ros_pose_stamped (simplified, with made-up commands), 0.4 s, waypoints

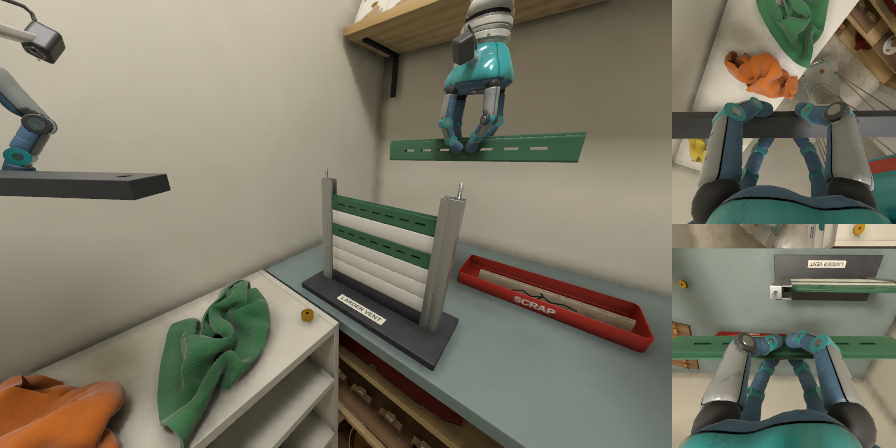R 493 -297 354, -4 -1 -100, 99 -15 -3, 11, tips 0 -12 122, 12 0 122, 0 13 122, -13 0 122. L 383 216 338, 1 -1 -100, 44 -90 1, 37, tips 0 25 122, 25 0 122, 0 -25 122, -24 0 122. Base. Head -12 21. Camera 168 -19 364, 91 -19 -36, -20 -98 0
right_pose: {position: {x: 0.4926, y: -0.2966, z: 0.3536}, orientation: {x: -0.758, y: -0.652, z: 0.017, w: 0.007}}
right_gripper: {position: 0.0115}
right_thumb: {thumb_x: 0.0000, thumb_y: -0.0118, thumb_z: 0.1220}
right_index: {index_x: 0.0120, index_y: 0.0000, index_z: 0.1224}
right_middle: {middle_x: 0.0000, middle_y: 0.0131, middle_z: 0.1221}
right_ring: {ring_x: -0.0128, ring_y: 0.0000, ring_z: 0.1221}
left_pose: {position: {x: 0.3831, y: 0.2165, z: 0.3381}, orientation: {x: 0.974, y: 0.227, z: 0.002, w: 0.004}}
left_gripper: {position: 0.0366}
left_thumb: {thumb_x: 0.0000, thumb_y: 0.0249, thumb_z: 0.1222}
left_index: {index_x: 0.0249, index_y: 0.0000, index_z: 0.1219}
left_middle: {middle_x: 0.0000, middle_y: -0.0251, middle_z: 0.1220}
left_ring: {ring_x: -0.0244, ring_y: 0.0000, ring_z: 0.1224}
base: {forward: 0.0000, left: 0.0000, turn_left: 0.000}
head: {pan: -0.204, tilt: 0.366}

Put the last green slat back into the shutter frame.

right_pose: {position: {x: 0.5608, y: -0.1935, z: 0.3402}, orientation: {x: -0.758, y: -0.652, z: 0.015, w: 0.010}}
right_gripper: {position: 0.0000}
right_thumb: {thumb_x: 0.0000, thumb_y: 0.0055, thumb_z: 0.1112}
right_index: {index_x: -0.0139, index_y: 0.0000, index_z: 0.1044}
right_middle: {middle_x: 0.0000, middle_y: -0.0117, middle_z: 0.1052}
right_ring: {ring_x: 0.0130, ring_y: 0.0000, ring_z: 0.1041}
left_pose: {position: {x: 0.3830, y: 0.2165, z: 0.3384}, orientation: {x: 0.974, y: 0.227, z: 0.002, w: 0.004}}
left_gripper: {position: 0.0217}
left_thumb: {thumb_x: -0.0010, thumb_y: 0.0049, thumb_z: 0.1122}
left_index: {index_x: 0.0019, index_y: 0.0070, index_z: 0.1099}
left_middle: {middle_x: -0.0090, middle_y: -0.0031, middle_z: 0.1111}
left_ring: {ring_x: 0.0057, ring_y: 0.0070, ring_z: 0.1054}
